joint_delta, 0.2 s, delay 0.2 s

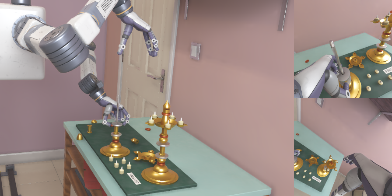R joints 60 87 -21 132 -91 93 -136, 392 -343 1294, 0 0 -100, 100 0 0, 96, tips 15 -12 123, 21 106 124, 4 106 125, -13 107 122, -28 104 102. L joints 73 19 -114 113 14 -64 131, 439 -77 934, 0 -44 -90, -100 0 0, 35, tips 15 -13 111, 15 -81 112, 7 -43 74, -10 -41 64, -22 -39 58. Torso joints 824. Base. Camera -83 -1474 1440, 41 88 -24, 91 -40 8

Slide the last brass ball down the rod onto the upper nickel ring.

R501497500501499503501500 L506538499528494508492499t500500500i500500500m500500501r500501502l501500501 B500500500
